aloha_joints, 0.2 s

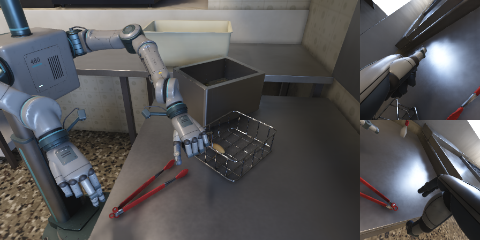R joints 157 39 7 120 -98 -41 106, 548 -285 131, 6 4 -100, 93 -37 4, 69, tips 15 6 122, 23 89 123, 6 89 123, -9 31 78, -19 33 70. L joints 100 11 63 61 -81 -27 26, 725 -67 111, 24 -11 -97, -76 60 -26, 0, tips 67 -94 80, 21 -36 72, 5 -30 66, -11 -33 71, -28 -41 74. Torso joints 787. Camera 925 -547 592, -36 76 -55, 91 42 -2
[1.740, 0.190, 1.102, 1.057, -1.412, -0.469, 0.457, 0.00, 0.067, -0.094, 0.080, 0.021, -0.036, 0.072, 0.005, -0.030, 0.066, -0.011, -0.033, 0.071, -0.028, -0.041, 0.074, 2.733, 0.686, 0.130, 2.089, -1.714, -0.721, 1.854, 0.74, 0.015, 0.006, 0.122, 0.023, 0.089, 0.123, 0.006, 0.089, 0.123, -0.009, 0.031, 0.078, -0.019, 0.033, 0.070, 0.787]

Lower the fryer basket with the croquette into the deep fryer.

[1.753, 0.189, 1.091, 1.066, -1.424, -0.475, 0.478, 0.00, 0.064, -0.096, 0.079, 0.021, -0.036, 0.068, 0.005, -0.031, 0.062, -0.011, -0.033, 0.067, -0.028, -0.040, 0.073, 2.734, 0.686, 0.129, 2.091, -1.715, -0.721, 1.855, 0.74, 0.015, 0.006, 0.122, 0.023, 0.089, 0.123, 0.006, 0.090, 0.123, -0.009, 0.031, 0.077, -0.018, 0.033, 0.070, 0.787]
